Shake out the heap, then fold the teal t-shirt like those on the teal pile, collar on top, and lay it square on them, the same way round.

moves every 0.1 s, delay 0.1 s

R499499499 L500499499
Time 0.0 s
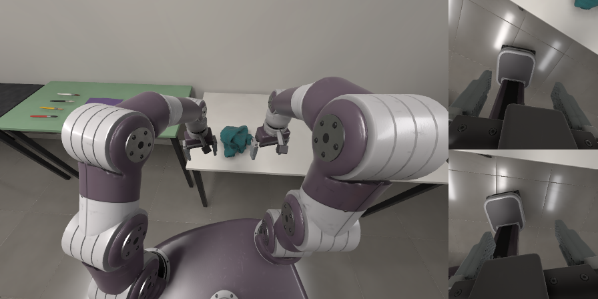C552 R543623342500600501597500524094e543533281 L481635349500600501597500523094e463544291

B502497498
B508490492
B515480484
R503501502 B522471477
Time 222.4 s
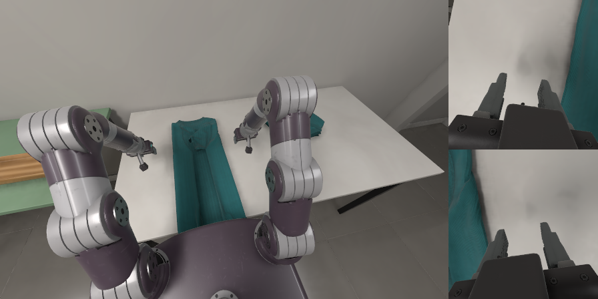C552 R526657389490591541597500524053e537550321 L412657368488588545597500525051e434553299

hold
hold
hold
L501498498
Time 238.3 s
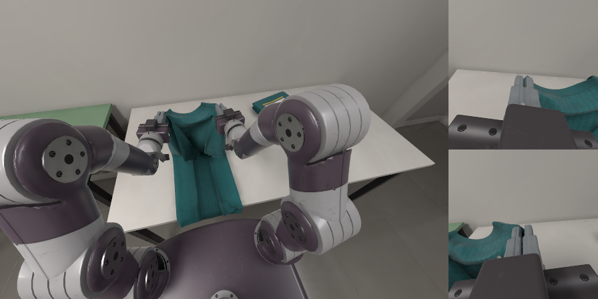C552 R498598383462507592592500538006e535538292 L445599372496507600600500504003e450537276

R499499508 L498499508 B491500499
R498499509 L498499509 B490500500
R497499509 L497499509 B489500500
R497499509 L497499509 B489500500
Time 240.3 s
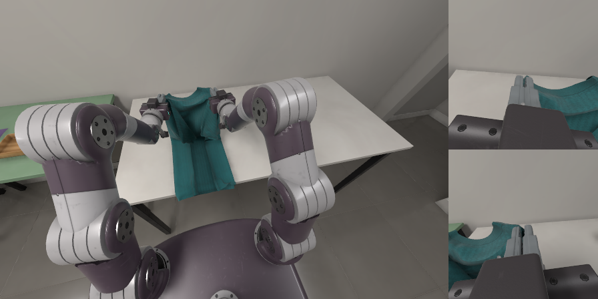C552 R491599411462507592592500538006e529546311 L438599400496507600600500504003e446546294

R497499516 L496498515 B482500500
R496499515 L496498515 B482500500
R495499516 L496499517 B482500499
R496499516 L496499516 B482500499
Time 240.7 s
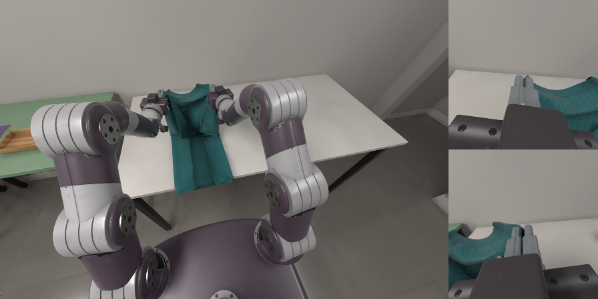C552 R489598418462507592592500538006e528549316 L437599407496507600600500504003e445548298

R497499516 L496499515 B482500500
R496499516 L496499516 B482500500
R496498516 L496498516 B482500500
R496498515 L496499515 B483500499
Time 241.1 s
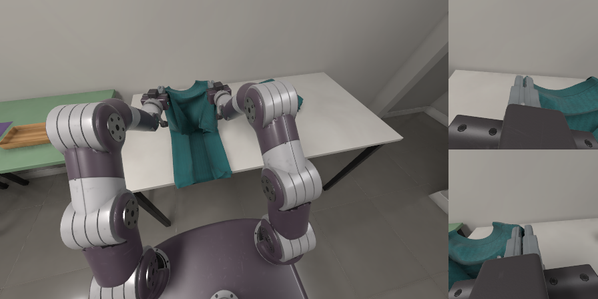C552 R488599426462507592592500538006e527552320 L435599415496507600600500504003e444552303

R497499515 L496499515 B483500499
R496500515 L496499516 B483500500
R496499514 L497498515 B483500500
R496498514 L497499514 B484500500
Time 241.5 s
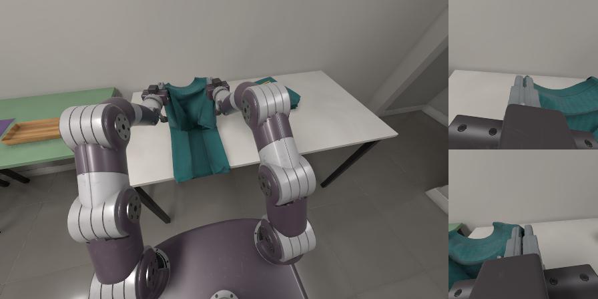C552 R486599433462507592592500538006e526556325 L433599422496507600600500504003e443556307

R497498514 L497499513 B484500499
R497499514 L496499514 B484500500
R498499513 L497499513 B485500500
R498499512 L497498512 B486500500
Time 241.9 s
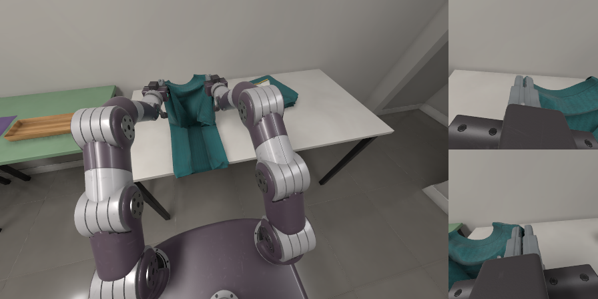C552 R484598440462507592592500538006e525560329 L431599429496507600600500504003e443560311

R497500513 L497499512 B486500499
R497499512 L497499512 B486500499
R498498511 L498499511 B487500500
R498498510 L498498510 B487500500
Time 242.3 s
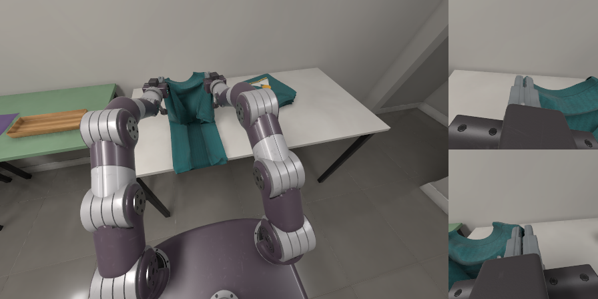C552 R483599445462507592592500538006e524564332 L430599434496507600600500504003e442565314

R497499510 L497498510 B488500500
R498499509 L497499509 B489500500
R498499509 L498499509 B490500500
R498498508 L498499508 B490500500
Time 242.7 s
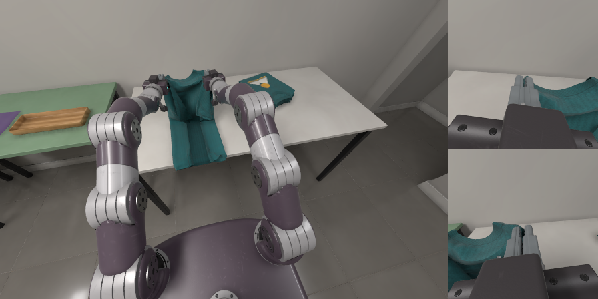C552 R482599450462507592592500538006e523568336 L429599439496507600600500504003e441569317

R498498507 L499499507 B491500499
R499499506 L498498506 B492500499
R499499505 L499499506 B493500500
R499499505 L499499506 B493500500
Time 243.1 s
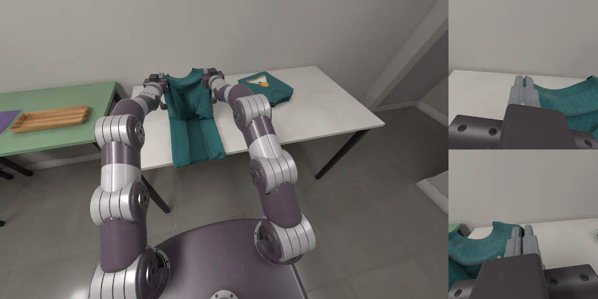C552 R481598454462507592592500538006e522572338 L428599443496507600600500504003e441573320

R499498504 L499499504 B494500500
R499499503 L499498503 B495500500
R499499503 L499499502 B496500500
R499499502 L500499502 B496500500
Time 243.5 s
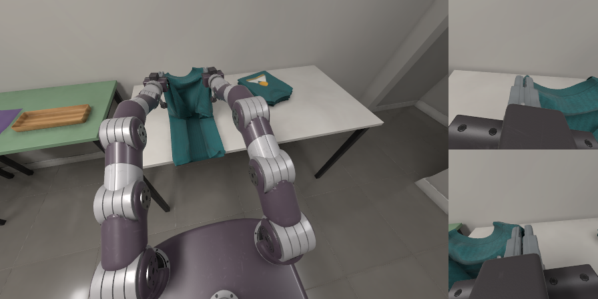C552 R480598457462507592592500538006e522574339 L427599446496507600600500504003e440577321

R500499501 L500500501
R500498500 B498500500
L500498499
hold
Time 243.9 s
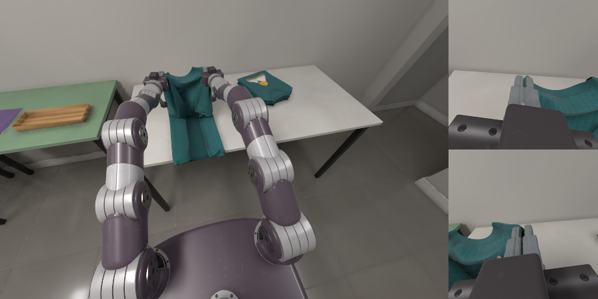C552 R480598458462507592592500538006e522576340 L427599447496507600600500504003e440578322

hold
hold
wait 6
R501502494 L502502493
R502506488501500500500 L503506488501499500500
